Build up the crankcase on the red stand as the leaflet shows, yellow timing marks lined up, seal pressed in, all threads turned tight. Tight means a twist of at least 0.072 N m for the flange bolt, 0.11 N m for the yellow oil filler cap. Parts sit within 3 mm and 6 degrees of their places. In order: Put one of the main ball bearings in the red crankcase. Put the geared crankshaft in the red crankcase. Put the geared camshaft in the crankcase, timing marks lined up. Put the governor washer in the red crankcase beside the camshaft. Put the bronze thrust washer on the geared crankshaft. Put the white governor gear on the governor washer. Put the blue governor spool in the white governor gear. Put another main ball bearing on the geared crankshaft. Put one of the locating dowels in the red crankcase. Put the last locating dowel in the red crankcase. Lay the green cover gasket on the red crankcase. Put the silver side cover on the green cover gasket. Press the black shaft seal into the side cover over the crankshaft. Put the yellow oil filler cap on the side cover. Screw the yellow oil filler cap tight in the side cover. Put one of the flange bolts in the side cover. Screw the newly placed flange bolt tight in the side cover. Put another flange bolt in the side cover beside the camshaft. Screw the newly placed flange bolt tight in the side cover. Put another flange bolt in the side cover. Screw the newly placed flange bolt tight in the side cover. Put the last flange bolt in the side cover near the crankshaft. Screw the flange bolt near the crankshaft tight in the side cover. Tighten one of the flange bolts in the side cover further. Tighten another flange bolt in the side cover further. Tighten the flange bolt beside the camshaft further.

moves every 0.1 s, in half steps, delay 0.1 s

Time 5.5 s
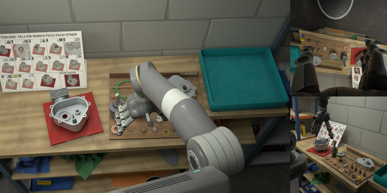C557 R511778401500600500402500479152t500408676i530590678m500590678r470590678e547666319

hold
Ri500503499r500503499
Ri500513494r500513494
Ri500520490r500520490
Ri500527483r500527483
Ri500521485r500521485
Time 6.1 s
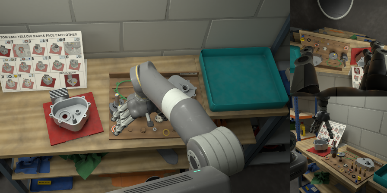C557 R511778401500600500402500479152t500407676i530611668m500590678r470611668e547666319

Ri500513490r500513490
Ri500507494r500507494
hold
Rt500501500m500499500
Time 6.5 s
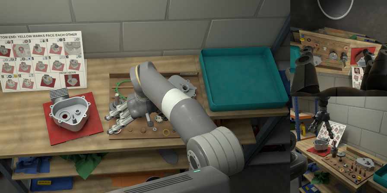C557 R511778401500600500402500479152t500407676i530623658m500590678r470623658e547666319

R497508503t500509500m500491500
R491520510t500512500i500502498m500488500r500502498
R488530515500498500500t500511499m500489499
R486532515t500509499m500490499
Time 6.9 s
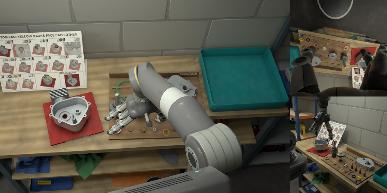C557 R510782403500600500402500479136t500419676i530622660m500578678r470622660e545666323

R486530513t500507500m500489500
R488530513t500507500m500488500
R488530515500498500500t500507500m500488500
R486530515t500507500m500488500
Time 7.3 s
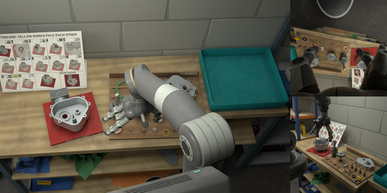C557 R507789406500600499402500478113t500427676i530622660m500563678r470622660e542668330

R486530515502498501500t500508500m500488500
R488530513t500508499m500488500
R488530513t500509499m500488500
R488530515499498502500t500509500m500488500
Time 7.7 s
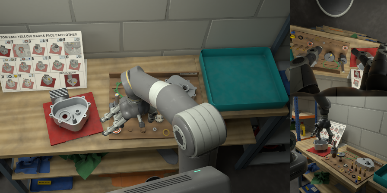C557 R504796409500600500403500477089t500436676i530622660m500549678r470622660e539669337

R488532515t500510500m500489500
R488532515502498501500t500510500m500495500
R486530513t500510500m500496500
R486528513502498501500t500511500
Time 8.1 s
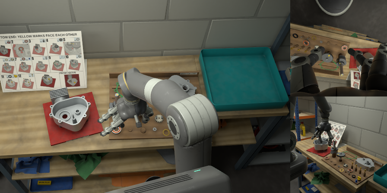C557 R501803412500600500403500476069t500447676i530622660m500539678r470622660e536672344

R488530515t500512500
R488532515500498500500t500503500m500494499
R488530515t500512498i500500499m500479495r500500499
R486530513t500502500i500503497m500498500r500503497
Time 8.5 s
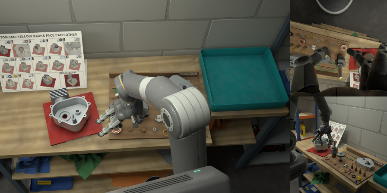C557 R498810416500600500403500474050t500457676i530621661m500530677r470621661e533675351

R486530513t500512498i500501499m500491498r500501499
R488530515502498501500t500500501i500503497m500512503r500503497
R488530515i500503497m500510502r500503497
R488530513499498502500
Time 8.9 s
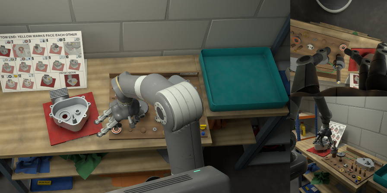C557 R495817419501600500404501474049t500462676i530618663m500534678r470618663e530678358

R488530513i500503497r500503497
R488532515502498501500i500503497r500503497
R486532515
R486530513500498500500i500505496r500505496
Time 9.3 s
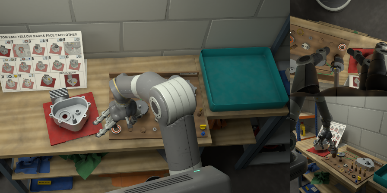C557 R492824422500600500404500472054t500460676i530615665m500538678r470615665e527683364

R488530515i500506495r500506495
R488530515
R488530513502498501500i500505496r500505496
R489530511i500505496r500505496
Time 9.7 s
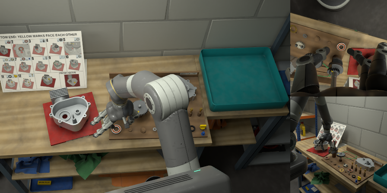C557 R489831425500600500404500471054t500460676i530619662m500538678r470619662e523688370

R488528513i500505496r500505496
R488528513i500503497r500503497
R489528511500498500500
R491526512
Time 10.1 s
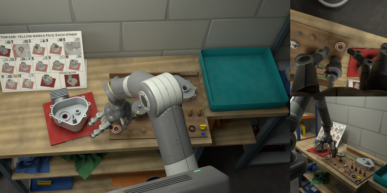C557 R486837428500600500404500471054t500460676i530624658m500538678r470624658e521692375

R491526510
R492524508
R494524507
R496524505
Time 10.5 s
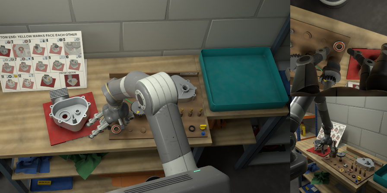C557 R484843430500600500405500470054t500460676i530624657m500538678r470624657e518697378

R497516503
R499506504
R500500500
R500500500500498500500
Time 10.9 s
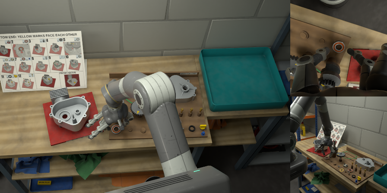C557 R484845431500600500405500470054t500460676i530624657m500538678r470624657e518698379

R500500500
hold
hold
R498514499
R498530501501502502500
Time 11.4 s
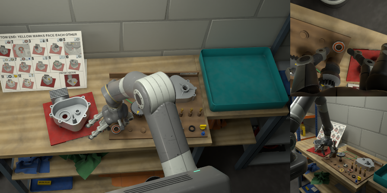C557 R484845431500600500405500469054t500460676i530624657m500538678r470624657e517699380

R497534503
R498528501
R501516498
hold
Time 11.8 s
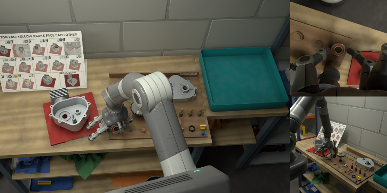C557 R483852431499600500405500470054t500460676i530624657m500538678r470624657e516703383

hold
Rt500509500m500491500
Rt500502499m500496499
Rt500505499i500497503m500491498r500497503
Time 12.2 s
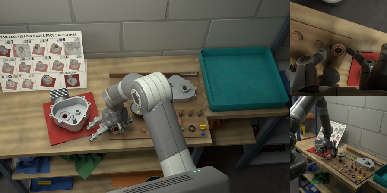C557 R483852431499600501405500470049t500464676i530624657m500536679r470624657e516703383

Ri500494505r500494505
Ri500494505r500494505
Rm500493498
R502498501i500495503r500495503
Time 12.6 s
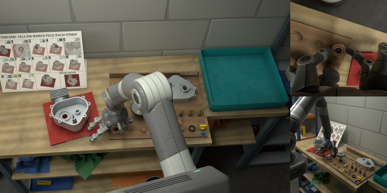C557 R483852431499600500405499470046t500464675i530619662m500534678r470619662e516703383

R500492500t500505499m500492498
R500486500t500506499i500496503m500493499r500496503
R500482500t500507499i500497503m500492499r500497503
R499480502t500507499i500496503m500491499r500496503
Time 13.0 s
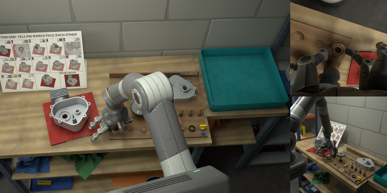C557 R484850431499600501405500470036t500468675i530614666m500528677r470614666e517701382

R499478502t500506499i500495503m500492498r500495503
R500480500t500506499m500493498
Rt500499501i500515489m500505502r500515489
Rt500498502i500514490r500514490
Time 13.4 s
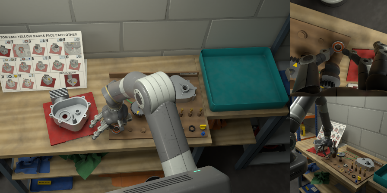C557 R484846431499600501405500470023t500474674i530613666m500521675r470613666e518699380

Ri500512491r500512491
R500500500t500496501m500504501
Rt500489500m500511500
Rt500489500m500511500
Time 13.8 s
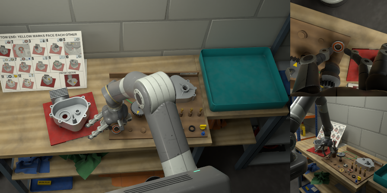C557 R484846431499600500405500470038t500468676i530624658m500530678r470624658e518699380

Rm500508500
hold
hold
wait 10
R500514500
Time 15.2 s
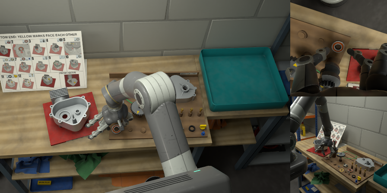C557 R483846431499600500405500470054t500460676i530624658m500537678r470624658e518699380

R502526501
R502526501
R502522499499500498500
R501516498
